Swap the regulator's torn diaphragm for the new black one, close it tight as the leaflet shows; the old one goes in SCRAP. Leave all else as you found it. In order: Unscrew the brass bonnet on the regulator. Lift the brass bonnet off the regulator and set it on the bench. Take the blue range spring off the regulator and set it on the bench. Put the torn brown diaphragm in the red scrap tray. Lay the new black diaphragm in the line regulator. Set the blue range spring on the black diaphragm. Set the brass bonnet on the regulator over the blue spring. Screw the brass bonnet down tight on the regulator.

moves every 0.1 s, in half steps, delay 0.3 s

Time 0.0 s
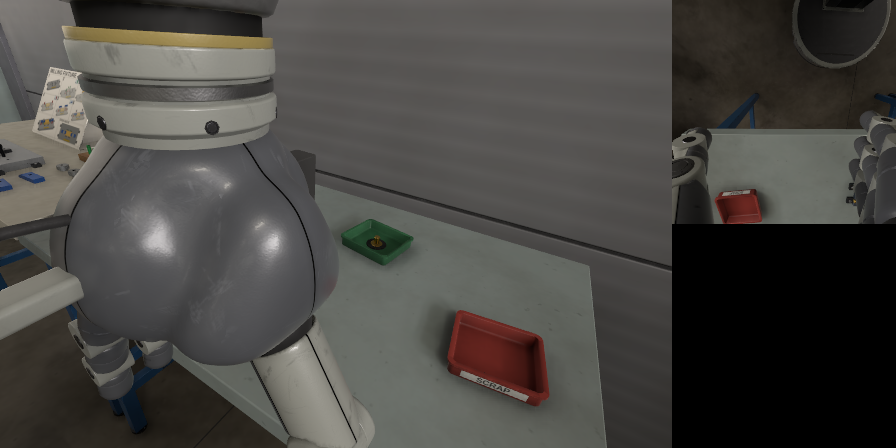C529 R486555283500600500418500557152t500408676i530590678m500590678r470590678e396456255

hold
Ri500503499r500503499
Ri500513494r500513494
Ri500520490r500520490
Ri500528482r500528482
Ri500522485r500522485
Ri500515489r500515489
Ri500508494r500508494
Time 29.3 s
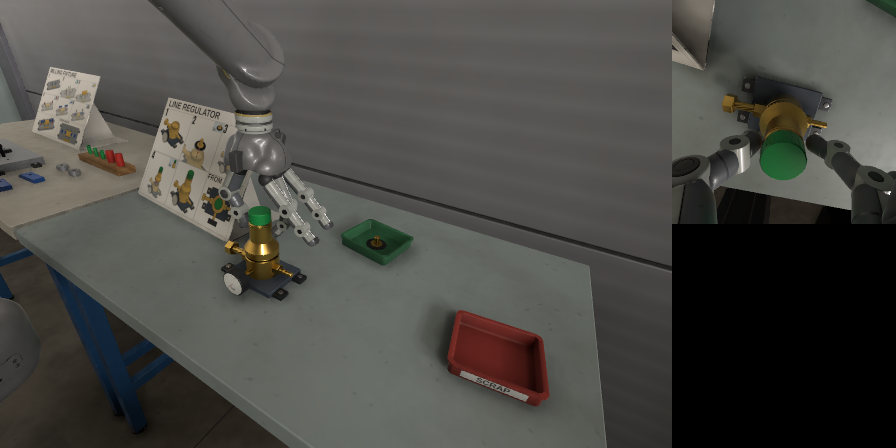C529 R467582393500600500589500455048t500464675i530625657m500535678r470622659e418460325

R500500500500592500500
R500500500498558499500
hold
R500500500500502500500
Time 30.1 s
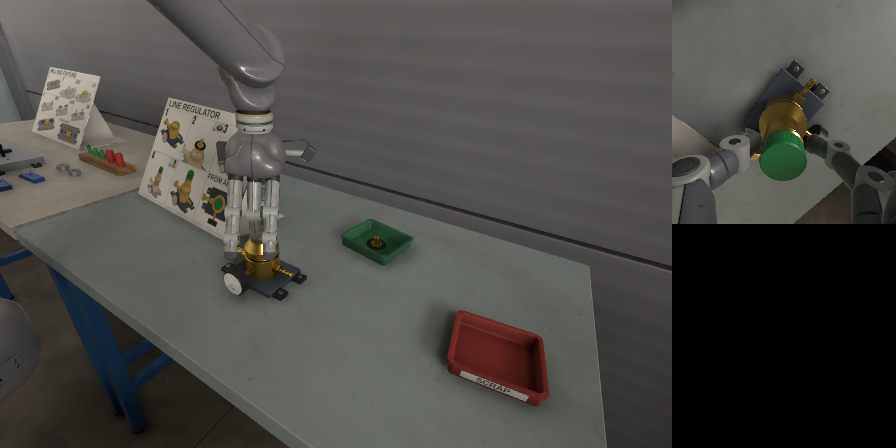C529 R467582393500600500506500400048t500464675i530625657m500535678r470622659e415460328

Rt500505500m500495500r500503497
R500500500500496500500t500502499m500498499
Rt500514496i500496503m500481494r500501499
R500500500500494500500t500525491i500493506m500464485r500498501
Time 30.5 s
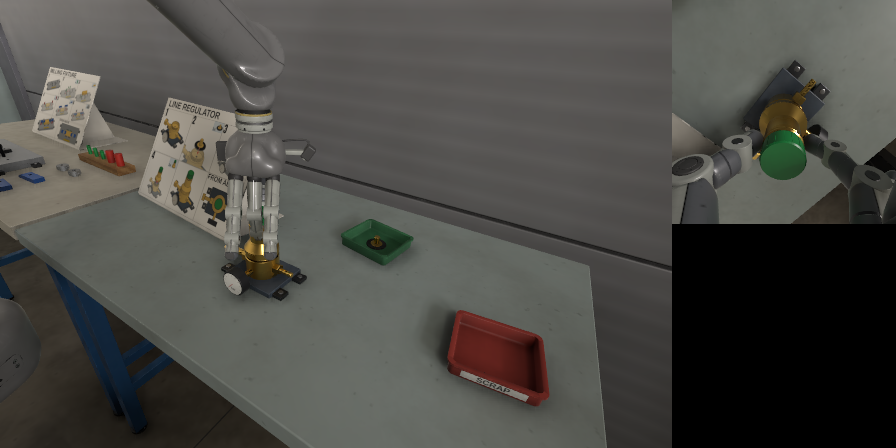C529 R467582393500600500508500400042t500466676i530625657m500531678r470621660e415460328

R500500500500476500500t500533486i500493506m500453476r500495504
R500498500500454500500t500532487i500492506m500454477r500493505
R500498500500428500500t500532487i500492506m500454477r500495504
R501498498500408500500t500532487i500492506r500497502e510500486
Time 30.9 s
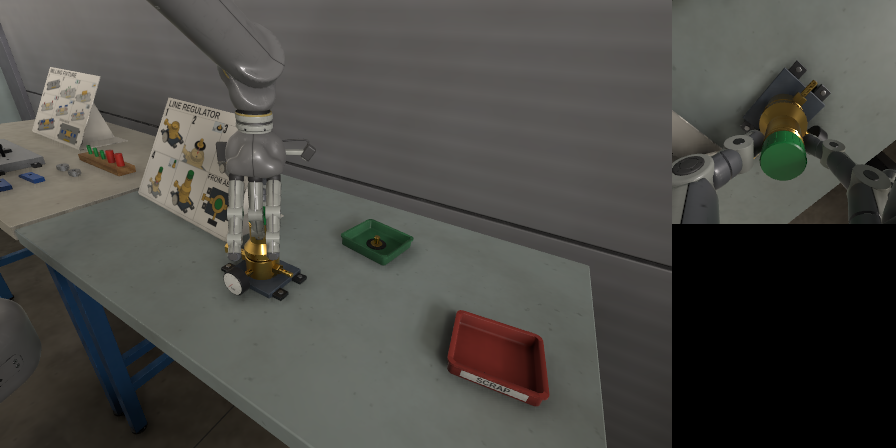C529 R467582393500600500513500401038t500468676i530620661m500529678r470617663e415460328

R501498498502402501500i500492505r500499500
R501498498502402501500i500492505
R499498498500400500500i500492505r500501499
R499498498500400500500i500492505e512502487
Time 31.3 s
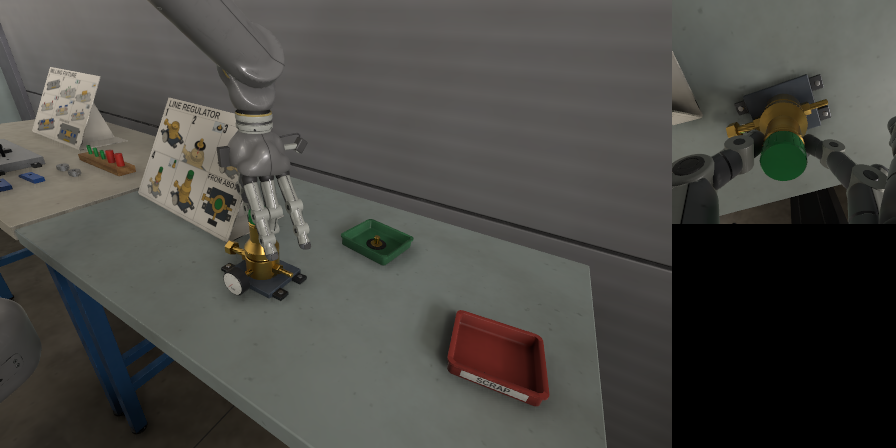C529 R467582393500600500566500425037t500468675i530611667m500528677r470608670e417460327

R501498498500400500500i500492504
R501498498499400502500
R501498498499400502500
R501498498500400500500i500496501e515504484
